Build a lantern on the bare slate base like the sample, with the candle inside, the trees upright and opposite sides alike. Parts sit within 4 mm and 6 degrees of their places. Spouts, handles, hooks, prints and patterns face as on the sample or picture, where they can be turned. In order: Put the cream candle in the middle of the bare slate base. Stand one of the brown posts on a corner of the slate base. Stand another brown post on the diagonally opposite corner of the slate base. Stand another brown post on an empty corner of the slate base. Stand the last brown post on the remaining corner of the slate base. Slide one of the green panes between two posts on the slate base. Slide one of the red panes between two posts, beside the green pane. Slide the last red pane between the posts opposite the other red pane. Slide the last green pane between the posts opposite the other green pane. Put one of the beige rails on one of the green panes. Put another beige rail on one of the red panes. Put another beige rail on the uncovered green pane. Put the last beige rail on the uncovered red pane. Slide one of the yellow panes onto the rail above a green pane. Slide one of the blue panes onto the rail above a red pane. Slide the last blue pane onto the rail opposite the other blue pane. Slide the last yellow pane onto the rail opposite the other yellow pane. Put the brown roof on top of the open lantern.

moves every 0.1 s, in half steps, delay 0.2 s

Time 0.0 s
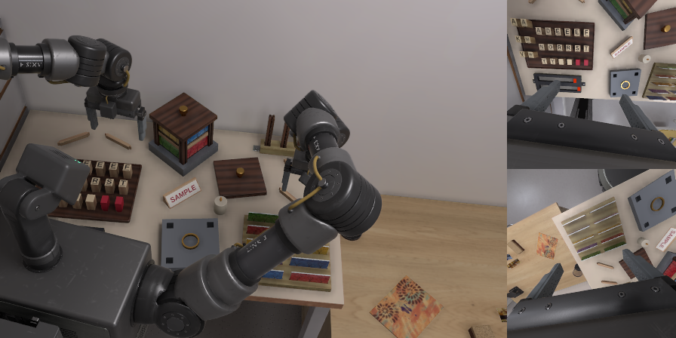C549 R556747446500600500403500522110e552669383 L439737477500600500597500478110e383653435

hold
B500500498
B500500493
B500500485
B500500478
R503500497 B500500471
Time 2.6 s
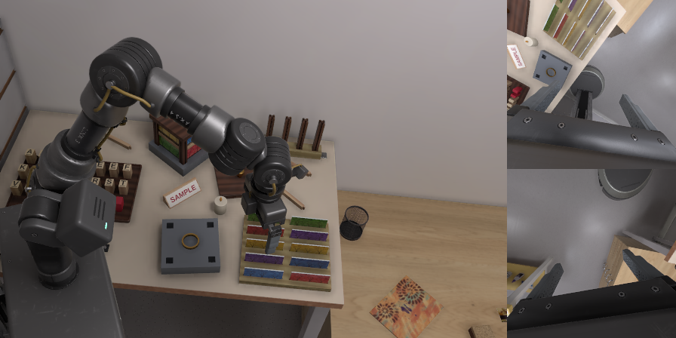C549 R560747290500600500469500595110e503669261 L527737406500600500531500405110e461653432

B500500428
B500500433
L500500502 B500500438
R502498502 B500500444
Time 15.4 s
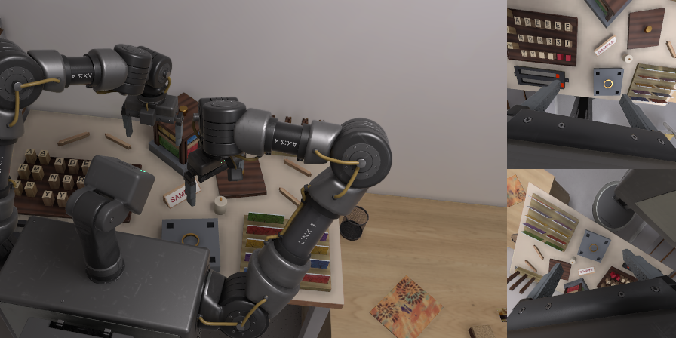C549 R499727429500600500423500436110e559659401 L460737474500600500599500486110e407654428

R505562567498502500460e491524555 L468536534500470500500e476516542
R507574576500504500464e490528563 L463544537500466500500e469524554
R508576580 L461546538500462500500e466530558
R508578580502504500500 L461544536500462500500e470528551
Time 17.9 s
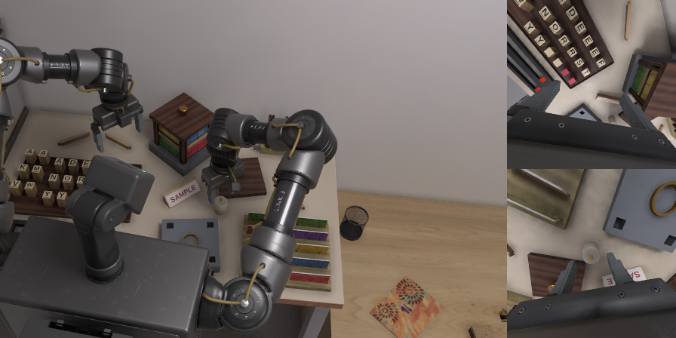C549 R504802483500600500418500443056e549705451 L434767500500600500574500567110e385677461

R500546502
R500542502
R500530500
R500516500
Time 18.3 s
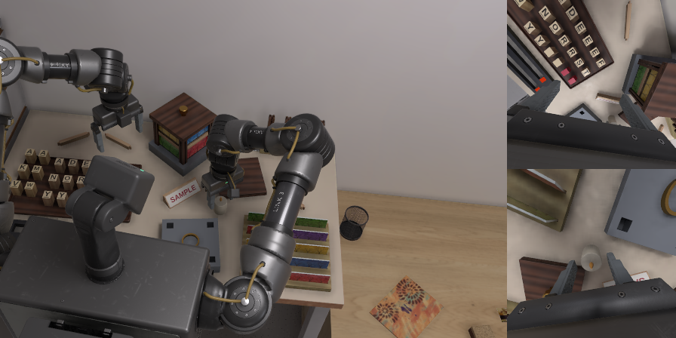C549 R504811483500600500418500443056e549711453 L434767500500600500574500567110e385677461

R500506498
hold
R500498500500500500460
R500498500500500500460
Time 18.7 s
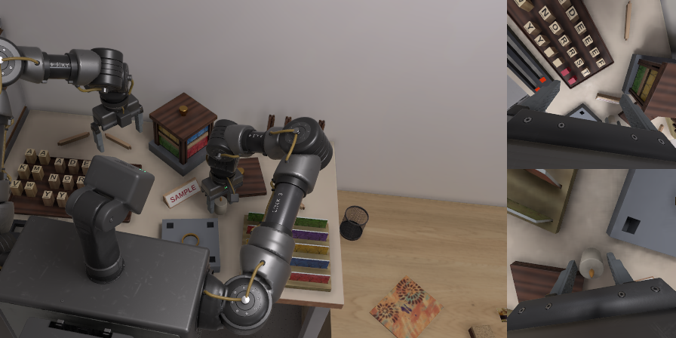C549 R504814483500600500418500443056e549713454 L434767500500600500574500567110e385677461

R500500500500500500460
R500500500500500500460
R500500500500500500490
R500500500500500500490
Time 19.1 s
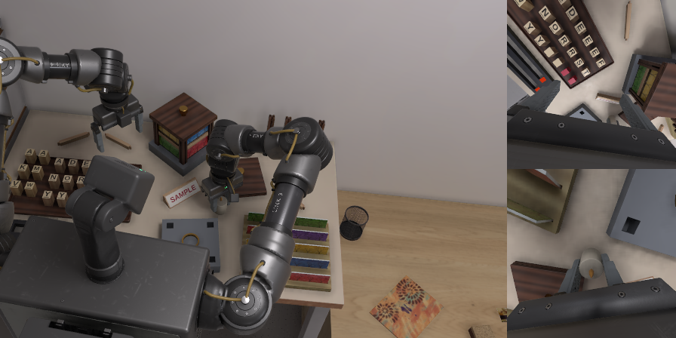C549 R504814483500600500418500443036e549713454 L434767500500600500574500567110e385677461

R500496498500500500490
R498480498e497480495
R495462493500498500500
R487444476500494500500
R475438457500490500500
R462450434500482500500
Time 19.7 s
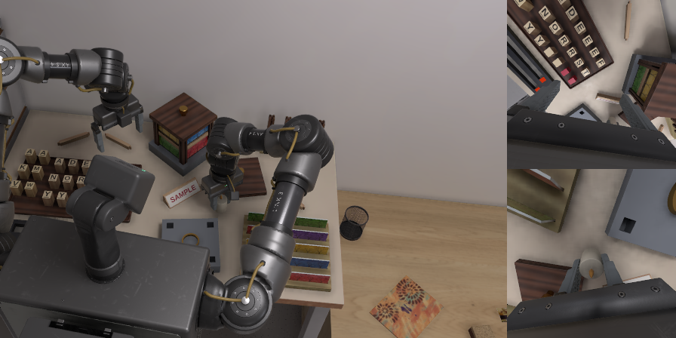C549 R504809482500600500419500442036e549707452 L434767500500600500574500567110e386677461

R454468416500478500500e484464490
R450482406500476500500e472470496
R447488408500476500500
R450492413498476500500
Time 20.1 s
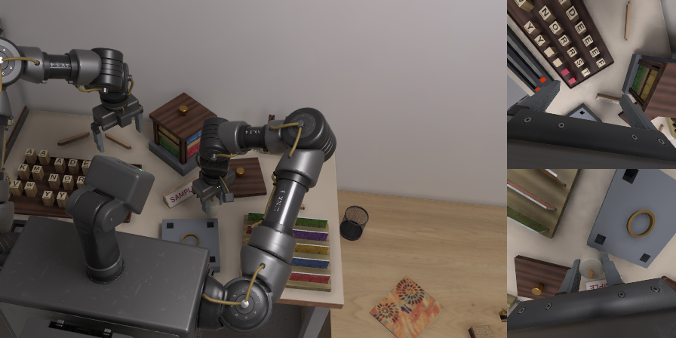C549 R496800468500600501427501432036e546699449 L434767500500600500574500567110e386677461

R456496424498480500500
R470510450498488500500
R484522472500492500500
R494518488
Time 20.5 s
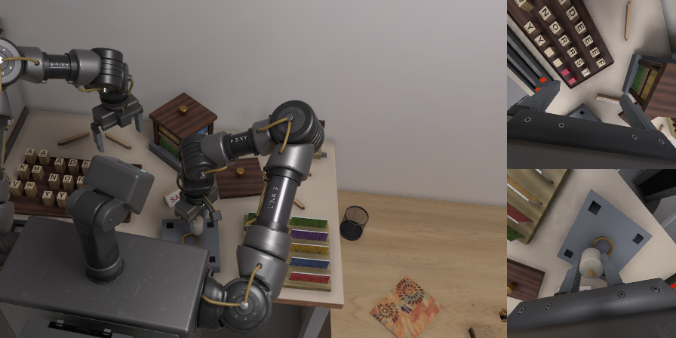C549 R487798451500600501438501421036e538698451 L434767499500600500574500567110e386677461

hold
hold
hold
R500506500
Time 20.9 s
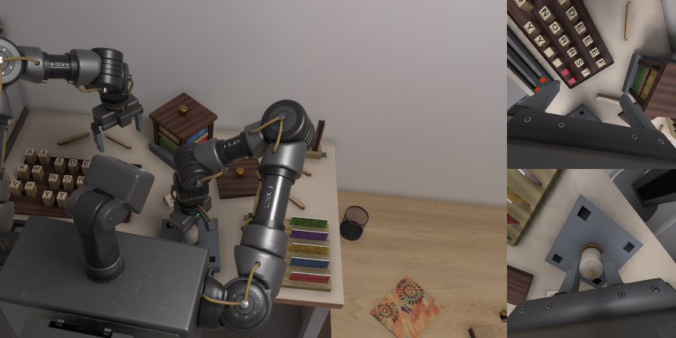C549 R485801449500600501440501420036e537699452 L434767500500600500574500567110e386677461

R500512502498500502500
R500516502
R500514500
R500512498
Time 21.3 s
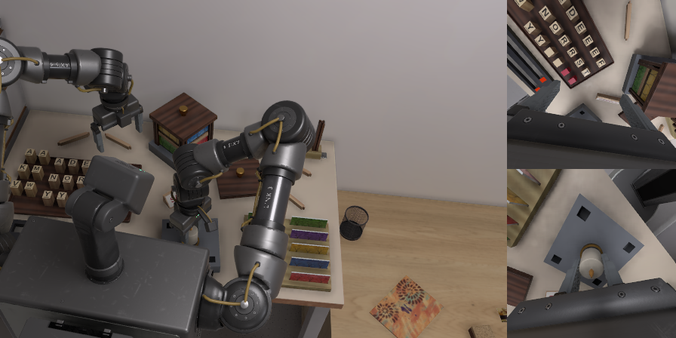C549 R485803449500600500440500420036e538701453 L434767500500600500574500567110e385677461

R500512498
R500508500
hold
hold
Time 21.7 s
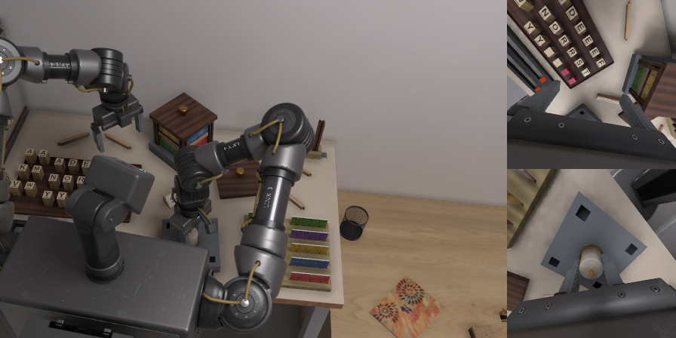C549 R485805449500600500440500420037e537703454 L434767499500600500574500567110e385677461

R500504500500500500519
hold
R500502500
L500500500
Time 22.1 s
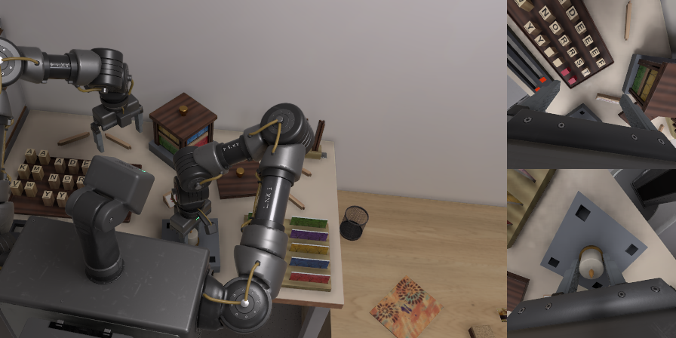C549 R485806449500600500440500420055e537704454 L434767500500600500574500567110e385677461

R500486500
R500466500e502466484
R505442505502502500478
R513422513502504498500
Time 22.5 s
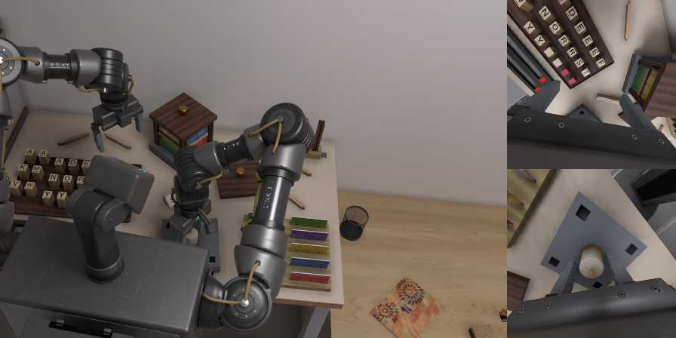C549 R485803449500600500440500420055e537701453 L434768500500600500574500567110e385678461

R532420532506510499500
R555440558512516501500
R572464578518522500500
R582480589520524501500e562494469
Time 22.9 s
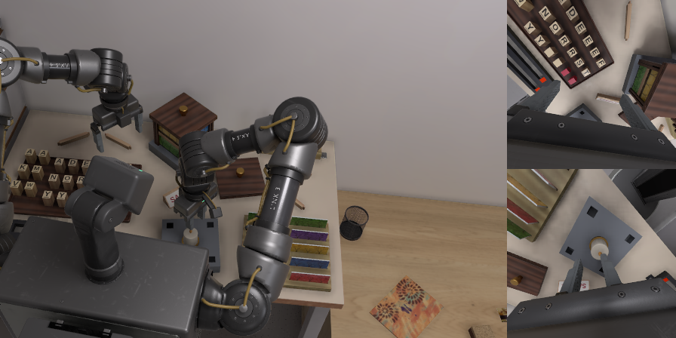C549 R491788455500600505435504424033e546690445 L434767499500600500574500567110e385678461

R582486589520524501500e560502473
R581486586520524503500e557508474
R581486586520524503500e555512476
R581486586519522504500e550516477
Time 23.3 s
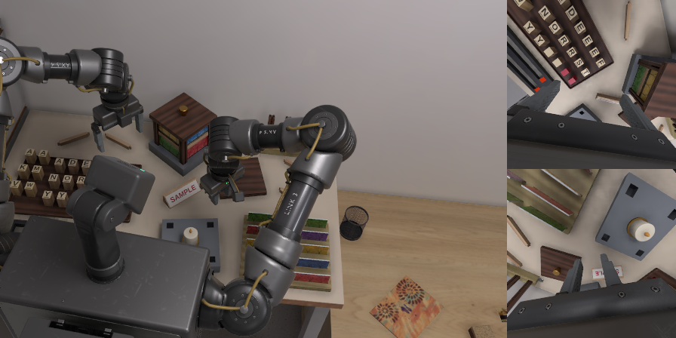C549 R508785474501598518423512438033e559690439 L434768500500600500574500567110e385677461

R583488587521522505500e548518478
R582486589521524505500
R582486589521524505500
R580486588521524507500
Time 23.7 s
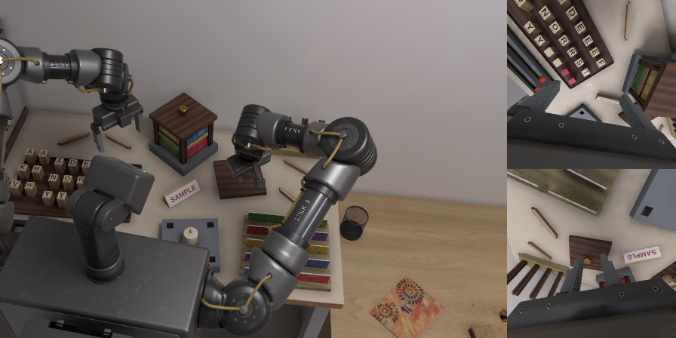C549 R525782491501595532413517453033e569694434 L434767500500600500574500567110e385677461

R581486586521522509500
R582486589523522509500e527524490
R582486589523522509500e522524493
R580484588523522509500e517526498
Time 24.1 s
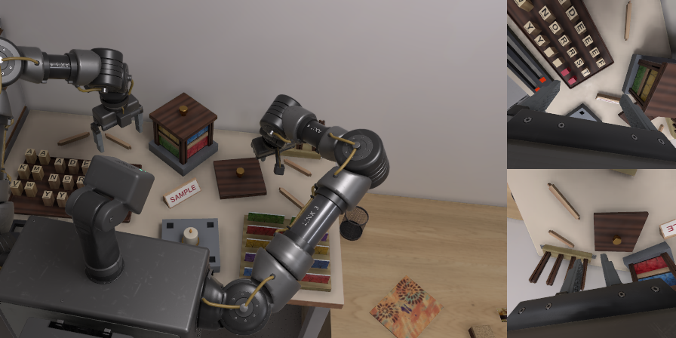C549 R542779510502590544406517471033e576699432 L434768500500600500574500567110e385677461

R578484588522520511500e516530502
R580484588522520511500e511532507
R578486588522520513500e506534512
R580486588522520513500e498536516
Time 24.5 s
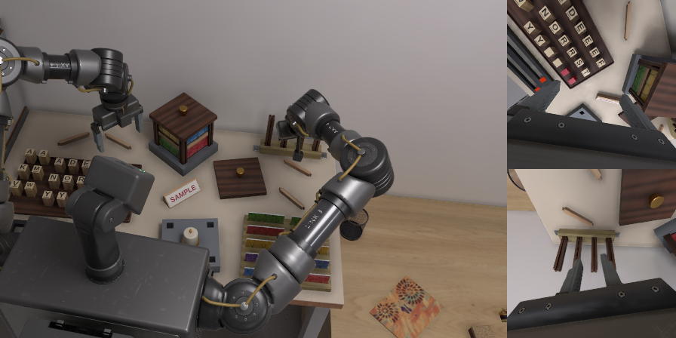C549 R558776528503582557402512487033e579705432 L434767500500600500574500567110e385677461

R575484585522518513500e493536521
R568486579520516513500e486536527
R553496563516512510500
R534514541511508507500
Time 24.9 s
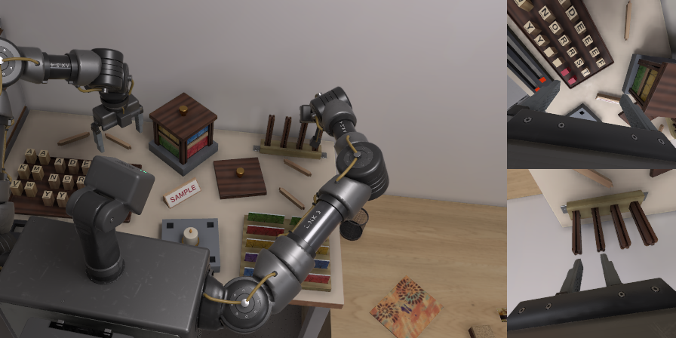C549 R575773545504574567400503501033e577712436 L434767500500600500574500567110e385677461

R514520522507504504500
hold
hold
hold
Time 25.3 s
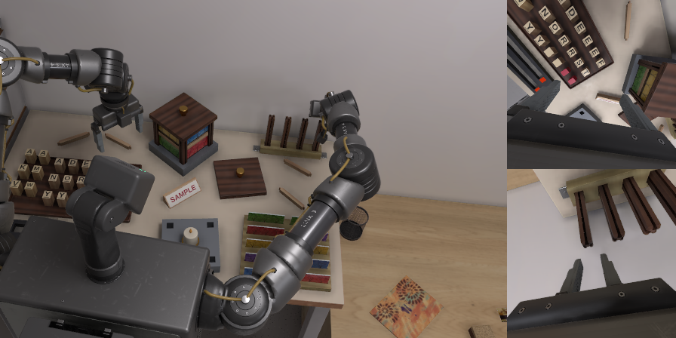C549 R580776550504571571400500505033e576717439 L434768500500600500574500567110e385678461

hold
R500500500
hold
R500508500
R498522500
